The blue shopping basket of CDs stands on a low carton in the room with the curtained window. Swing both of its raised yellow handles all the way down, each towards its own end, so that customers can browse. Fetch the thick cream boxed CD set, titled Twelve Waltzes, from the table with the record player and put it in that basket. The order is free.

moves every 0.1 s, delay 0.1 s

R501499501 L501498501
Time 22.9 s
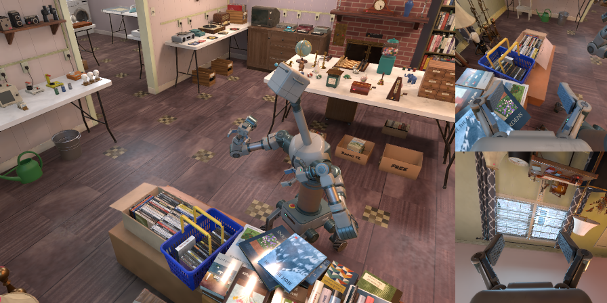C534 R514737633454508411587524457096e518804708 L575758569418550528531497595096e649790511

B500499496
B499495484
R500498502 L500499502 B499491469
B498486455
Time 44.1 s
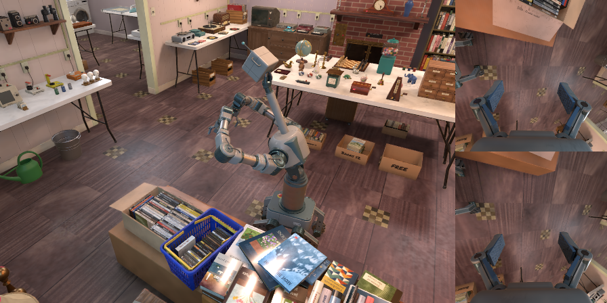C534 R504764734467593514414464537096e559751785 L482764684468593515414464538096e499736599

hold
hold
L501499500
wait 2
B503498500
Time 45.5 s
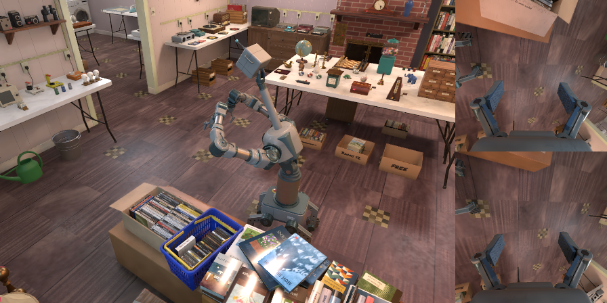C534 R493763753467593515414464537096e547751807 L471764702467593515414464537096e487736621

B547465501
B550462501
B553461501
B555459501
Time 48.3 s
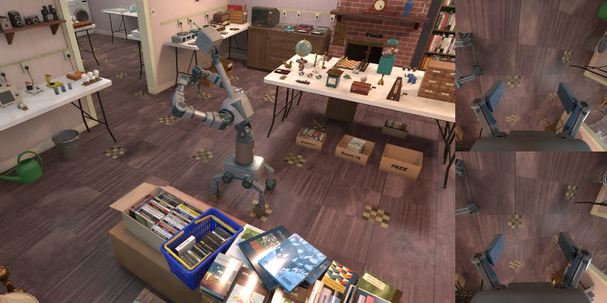C534 R422763872467593514414464536096e476751924 L400764821467593514414464536096e418736738

B534473497
B538470496
B542467496
B546464495
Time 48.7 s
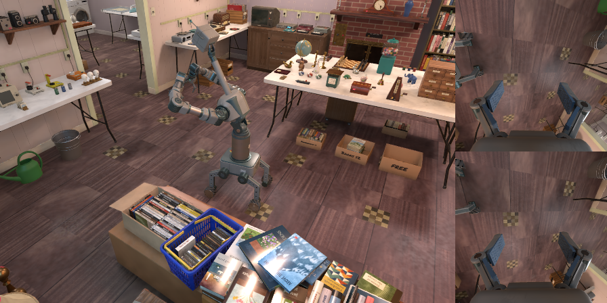C534 R414763890467593514414464537096e469751942 L392764840467593514414464537096e409736756

B549461495
B551459495
B553457495
B555455494
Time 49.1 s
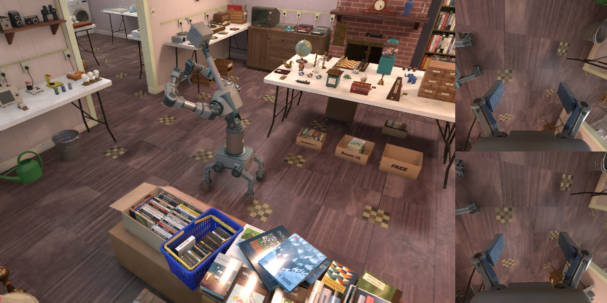C534 R402764915467593515415464538096e458751966 L379764865467593515415464538096e396736781

B556455494
B557455494
B556455494
B555455494
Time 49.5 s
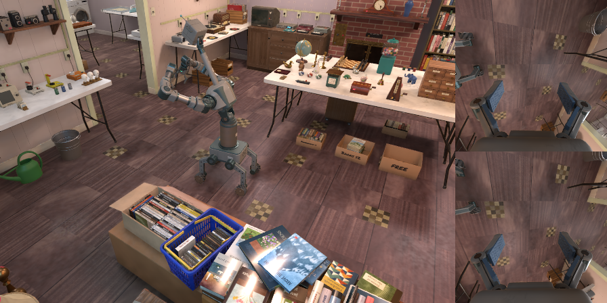C534 R388763949468593515416464540096e442751999 L364764900468593515416464540096e377736819

B554457494
B552458495
B549460495
B546462495
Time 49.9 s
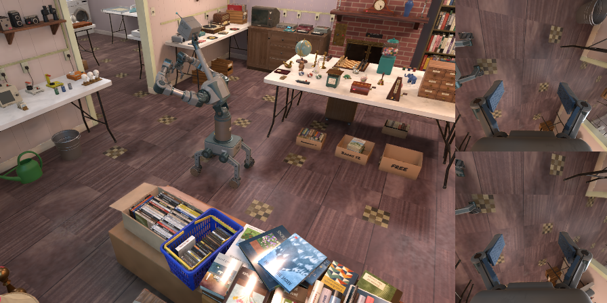C534 R377764975468593516416464541096e434751999 L353764926468593516416464541096e366736840

B544465495
B540469496
B535472496
B530476497
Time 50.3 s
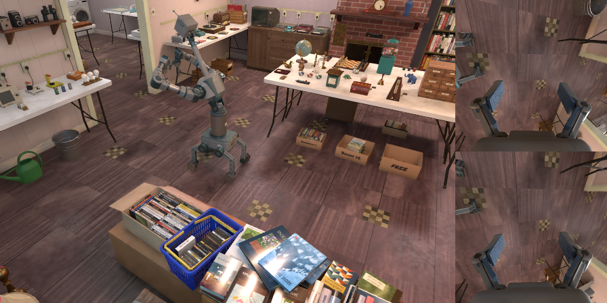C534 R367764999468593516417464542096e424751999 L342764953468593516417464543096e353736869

B525480498
B520484498
B515488498
B509493499
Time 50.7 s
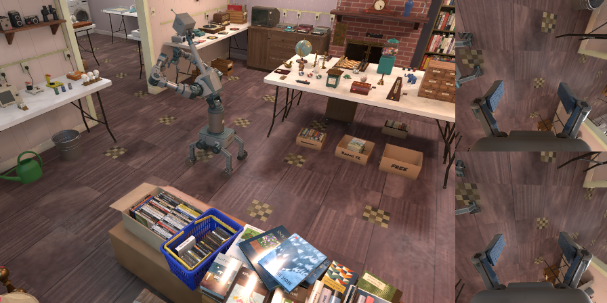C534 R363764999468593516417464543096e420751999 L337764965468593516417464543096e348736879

B504497499
R501497497 B503497499
B506493498
B512487496
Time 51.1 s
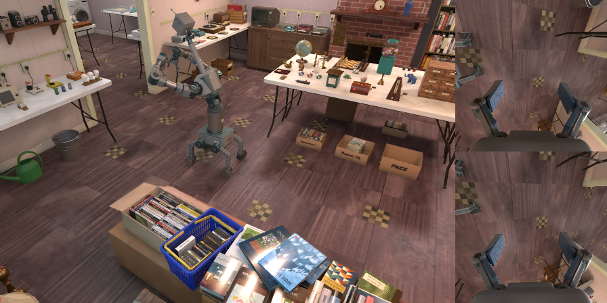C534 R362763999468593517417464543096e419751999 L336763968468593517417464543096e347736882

B518481494
B523476492
B527472490
B531468489
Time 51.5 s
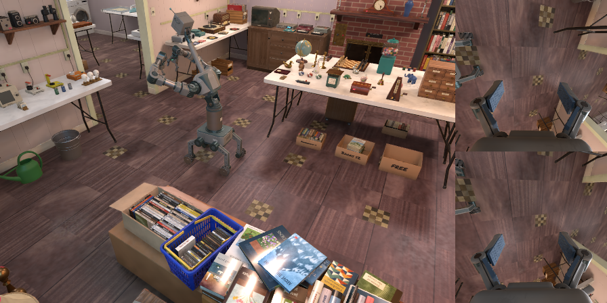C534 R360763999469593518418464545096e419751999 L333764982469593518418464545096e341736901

B535464488
B538460486
B541457485
B544454484
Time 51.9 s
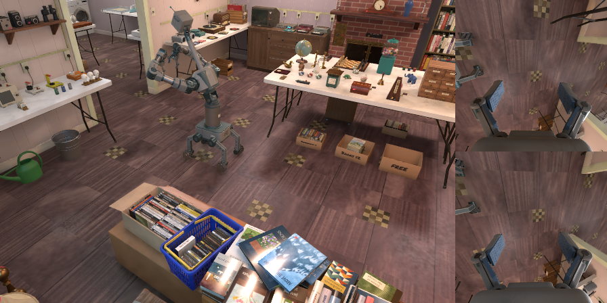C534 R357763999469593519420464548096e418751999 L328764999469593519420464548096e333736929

B546452483
B548450482
B549448482
B550448482
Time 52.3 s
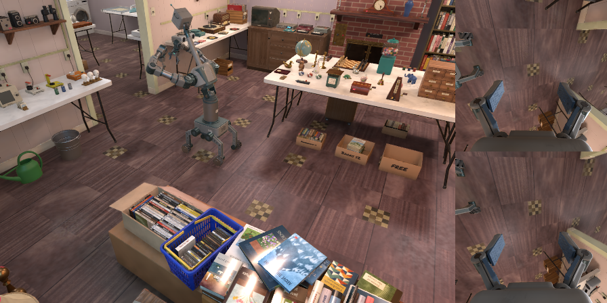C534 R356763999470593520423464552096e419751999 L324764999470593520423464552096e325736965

B549448482
B549448482
B548449482
B547451483
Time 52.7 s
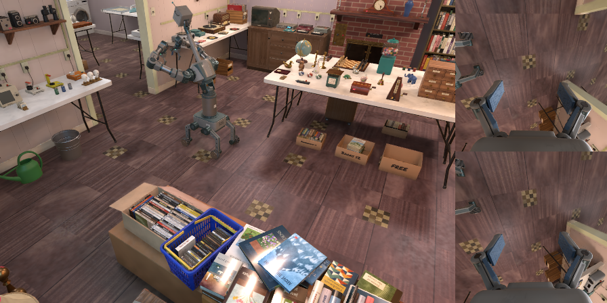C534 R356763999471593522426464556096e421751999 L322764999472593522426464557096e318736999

B544454484
B542456485
B539459485
B535463487
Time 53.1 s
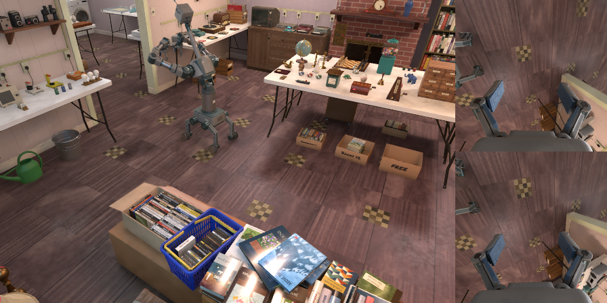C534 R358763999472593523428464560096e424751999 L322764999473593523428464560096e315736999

B531467489
B528472490
B523476491
B518481493
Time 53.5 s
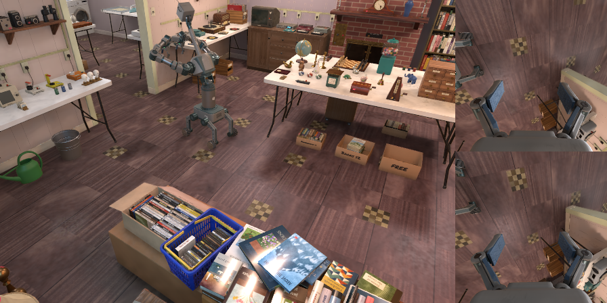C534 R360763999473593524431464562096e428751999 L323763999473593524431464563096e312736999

B513486495
B509492497
B504496499
B502496499
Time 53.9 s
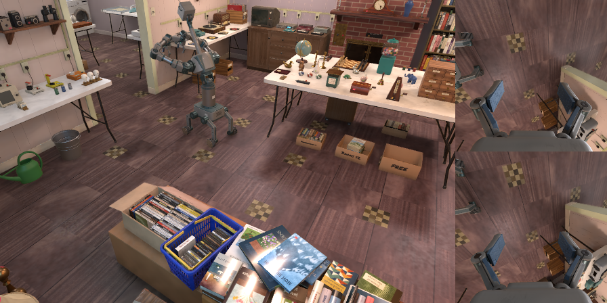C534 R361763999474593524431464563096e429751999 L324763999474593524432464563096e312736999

B504492499
B507485498
B511478497
B514472495
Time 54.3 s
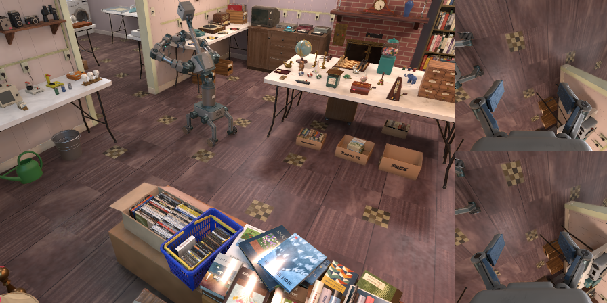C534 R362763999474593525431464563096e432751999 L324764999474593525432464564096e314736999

B517466494
B519462494
B522457493
B524453492
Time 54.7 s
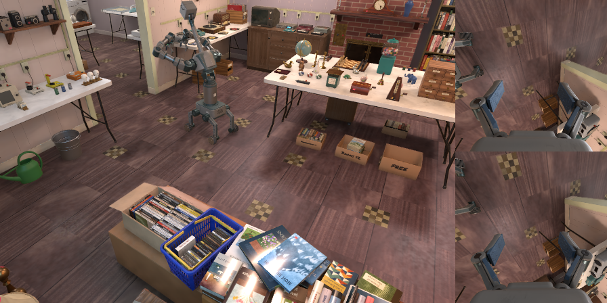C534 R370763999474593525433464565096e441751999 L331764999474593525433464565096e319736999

B526449491
B528445490
B530442490
B531439490
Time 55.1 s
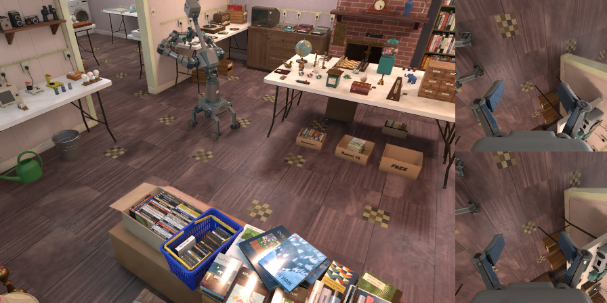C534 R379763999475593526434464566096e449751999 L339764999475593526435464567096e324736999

B531437489
B532436489
B533436489
B533436489
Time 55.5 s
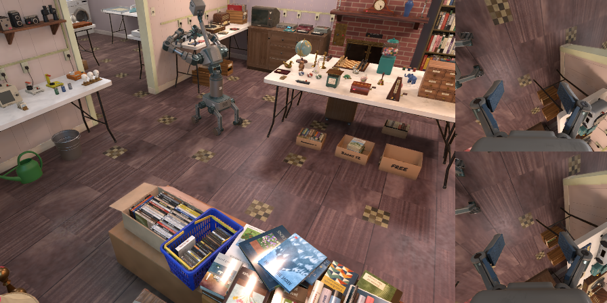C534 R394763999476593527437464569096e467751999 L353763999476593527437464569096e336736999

B532436489
B531437489
B530439489
B529442490
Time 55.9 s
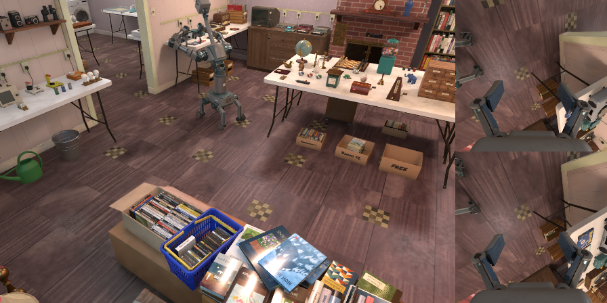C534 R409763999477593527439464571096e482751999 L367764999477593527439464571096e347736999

B528445491
B526449491
B524453492
B522457493
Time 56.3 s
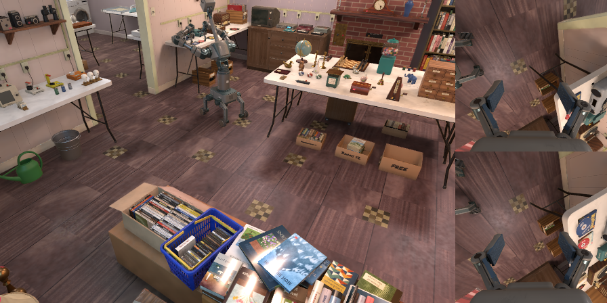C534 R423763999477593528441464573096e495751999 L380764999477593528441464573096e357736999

B520462493
B517467494
B514473495
B511479496
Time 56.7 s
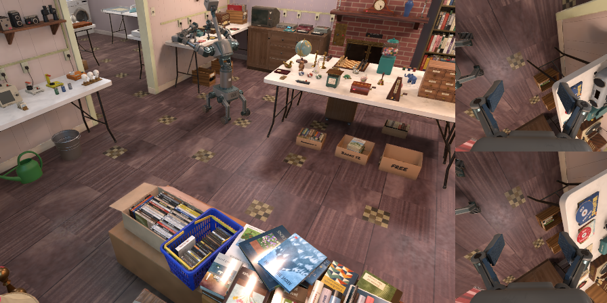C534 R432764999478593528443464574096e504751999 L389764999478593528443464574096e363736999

B507485497
B504491499
B502496500
B502496500
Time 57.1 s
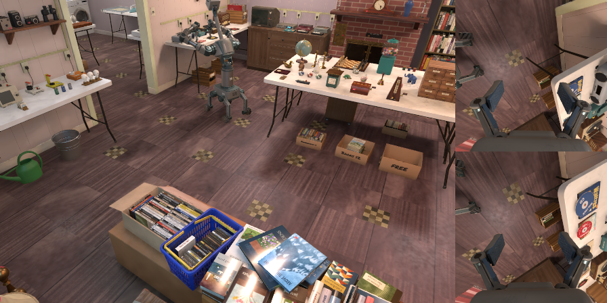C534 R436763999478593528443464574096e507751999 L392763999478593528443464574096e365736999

B503490501
B506483502
B509475503
B512469503
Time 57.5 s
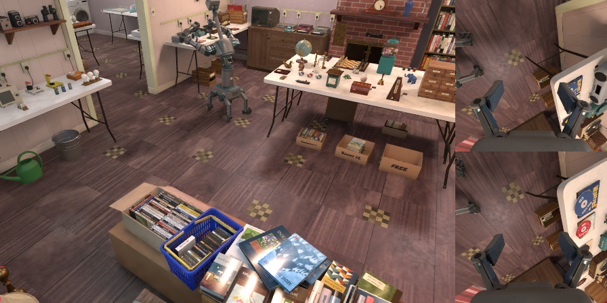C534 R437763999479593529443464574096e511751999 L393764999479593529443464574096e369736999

B514464504
B515460504
B517455505
B519450506
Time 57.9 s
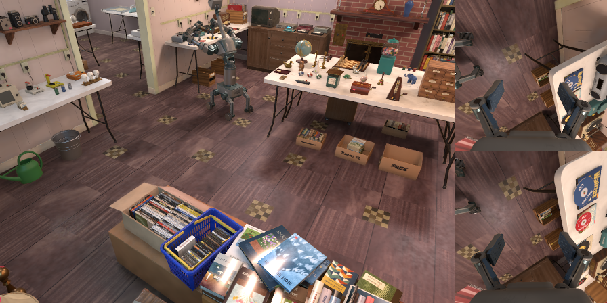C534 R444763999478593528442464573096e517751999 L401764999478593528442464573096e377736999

B521446506
B522442506
B523439506
B524436506
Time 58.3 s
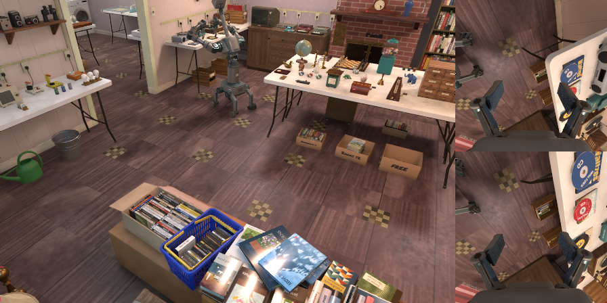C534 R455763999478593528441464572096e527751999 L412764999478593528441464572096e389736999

B525434506
B526433507
B526432507
B526432507
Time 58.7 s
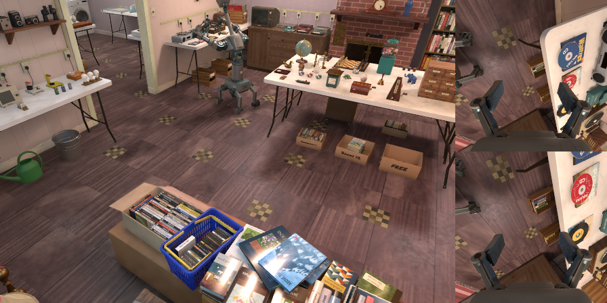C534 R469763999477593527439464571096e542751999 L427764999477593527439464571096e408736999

B526433507
B525435507
B524436507
B523439506
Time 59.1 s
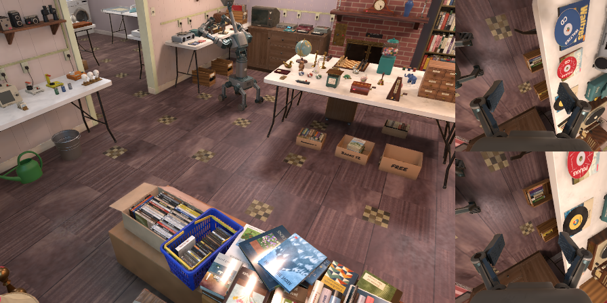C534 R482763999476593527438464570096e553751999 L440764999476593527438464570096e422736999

B522442506
B521446505
B519449505
B517454505
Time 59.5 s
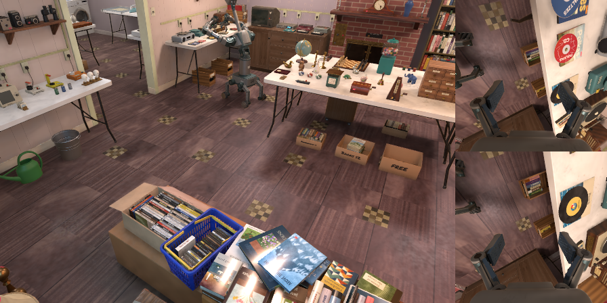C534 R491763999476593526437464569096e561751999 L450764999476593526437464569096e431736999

B516459504
B514465503
B511471503
B508477503
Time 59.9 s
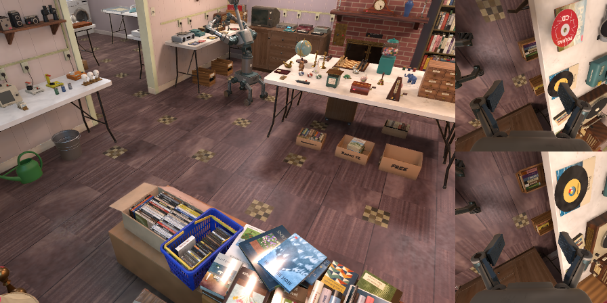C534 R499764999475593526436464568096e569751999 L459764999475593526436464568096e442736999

B506483502
B504490501
B502496500
B501496501
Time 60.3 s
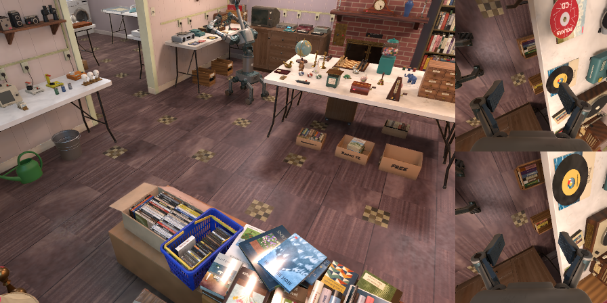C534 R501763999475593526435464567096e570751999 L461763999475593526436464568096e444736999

B502492503
B505485506
B507478508
B509472510
